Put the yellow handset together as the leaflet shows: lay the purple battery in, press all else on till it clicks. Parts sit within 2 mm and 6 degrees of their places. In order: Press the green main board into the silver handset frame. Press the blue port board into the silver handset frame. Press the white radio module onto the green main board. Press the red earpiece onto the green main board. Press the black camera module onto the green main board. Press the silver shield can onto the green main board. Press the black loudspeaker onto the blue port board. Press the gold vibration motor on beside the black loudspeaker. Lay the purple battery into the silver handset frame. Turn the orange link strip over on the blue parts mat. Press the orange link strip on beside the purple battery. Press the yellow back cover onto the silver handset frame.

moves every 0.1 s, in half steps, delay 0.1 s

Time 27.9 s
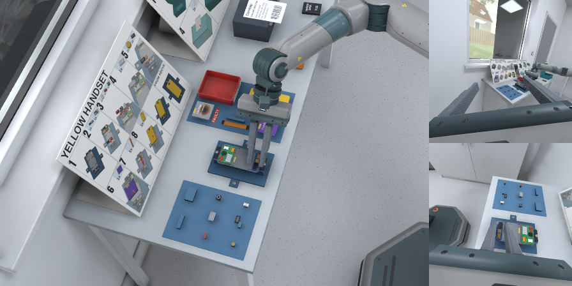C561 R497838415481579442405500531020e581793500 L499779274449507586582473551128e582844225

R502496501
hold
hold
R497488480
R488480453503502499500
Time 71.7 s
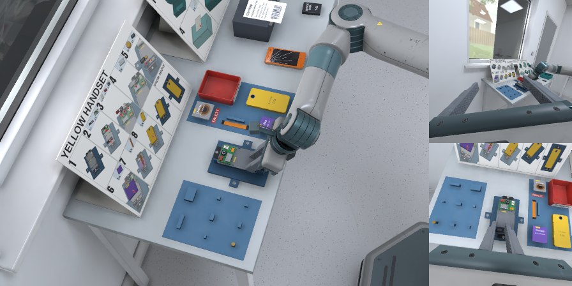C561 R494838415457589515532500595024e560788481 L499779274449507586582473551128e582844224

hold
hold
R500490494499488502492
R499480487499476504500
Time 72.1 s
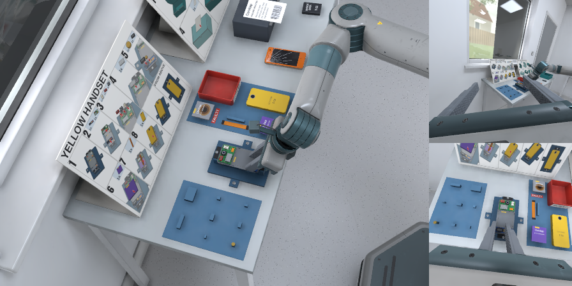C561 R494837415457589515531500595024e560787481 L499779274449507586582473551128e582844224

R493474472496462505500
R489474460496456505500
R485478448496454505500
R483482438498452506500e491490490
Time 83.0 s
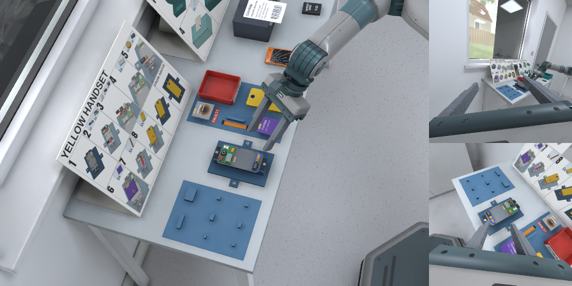C561 R500834431453583469448502585059e593789509 L499779274449507586582473551128e582844224

R511504545503548499500
R514506544503548499500
R514508544501548498500
R512510543501550498500
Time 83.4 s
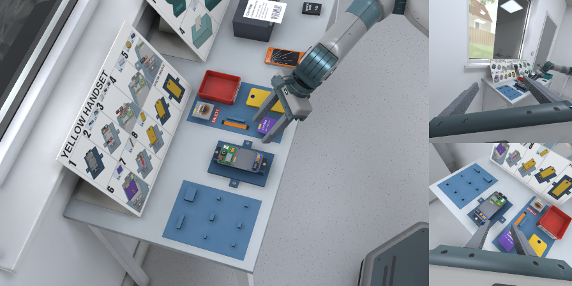C561 R502835438447583484473501596059e595789510 L499779274449507586582473551128e582844225

R512512541501550498500
R511516538503548499500
R512520537503548499500e483510489
R510522531501548498500e476510485
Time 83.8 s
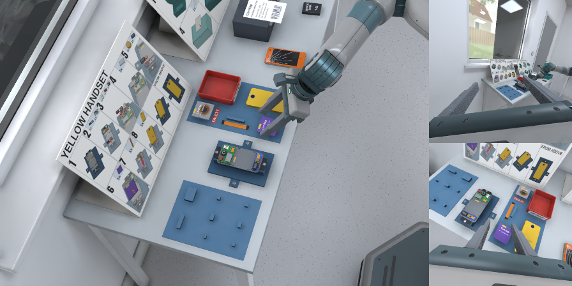C561 R504838445445584502505501600059e595791509 L499779274449507586582473551128e582844224

R508522524501548498500
R505518515501542498500
R505514510503532499500
R502510505503522499500
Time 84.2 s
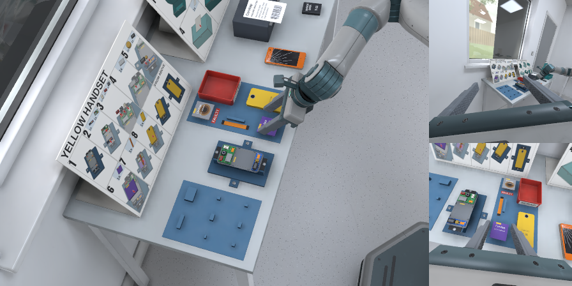C561 R504841448448584514527501596059e591793507 L499779274449507586582473551128e582844224

hold
R504502501500506500500
hold
hold
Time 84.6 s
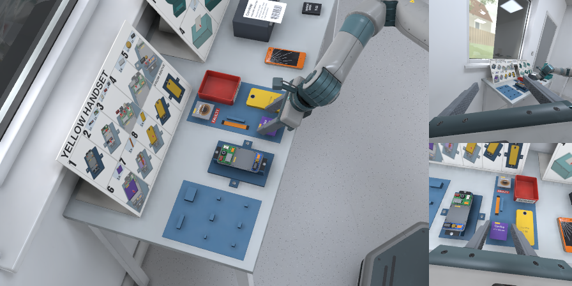C561 R504842449450584518534500594059e588794505 L499779274449507586582473551128e582844224

R502498501
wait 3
R503504499
R503510499
R503516497
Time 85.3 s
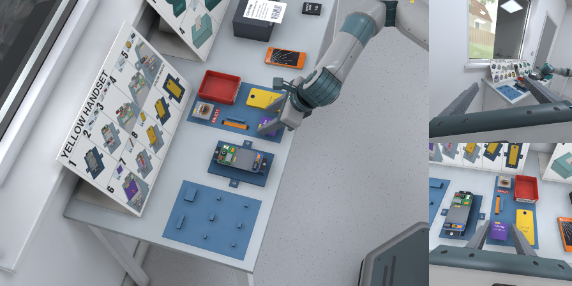C561 R505843449450584518534500594059e588794505 L499779274449507586582473551128e582844224

R503516499
R502512501
R502510501
hold
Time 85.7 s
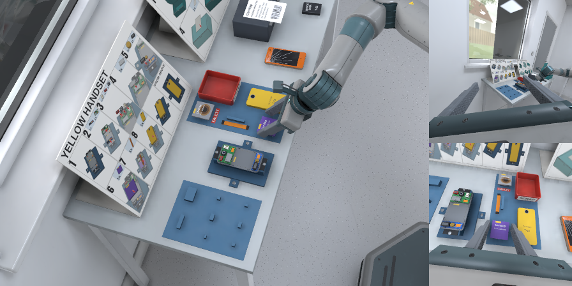C561 R504845448450584518534500594059e588796504 L499779274449507586582473551128e582844224

hold
hold
hold
R502498501500500500493
hold
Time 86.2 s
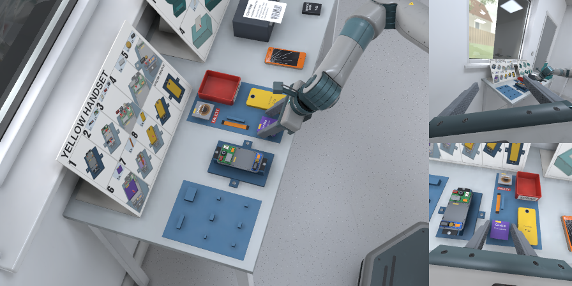C561 R504846448450584518534500594059e588796504 L499779274449507586582473551128e582844224

hold
hold
R502498501500500500496
hold
R502496501500500500490
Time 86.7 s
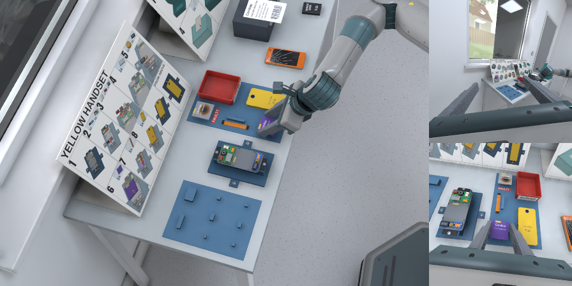C561 R504846448450585518534500594051e588796504 L499779274449507586582473551128e582844224

R502492501500500500490
R499480497500500500490
R495462490
R483450472
